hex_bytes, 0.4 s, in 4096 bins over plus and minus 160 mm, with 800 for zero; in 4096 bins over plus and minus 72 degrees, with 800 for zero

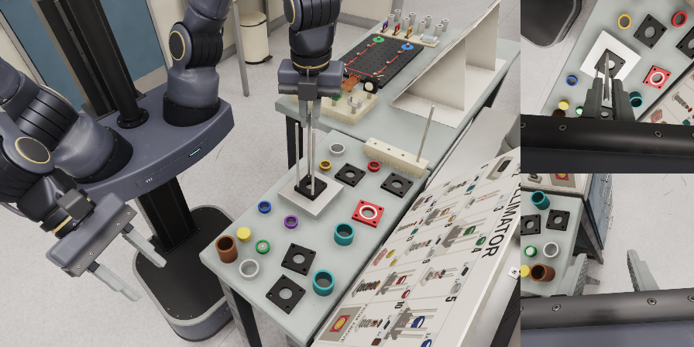R -214 453 243, 57 77 -30, -46 0 -89, 48. L 58 432 554, -1 100 0, 97 1 -24, 11. Base. Camera 630, -7 72 69, 100 9 0

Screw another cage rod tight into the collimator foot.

8008008008008008009137FF8048007F88022A6E60800800800
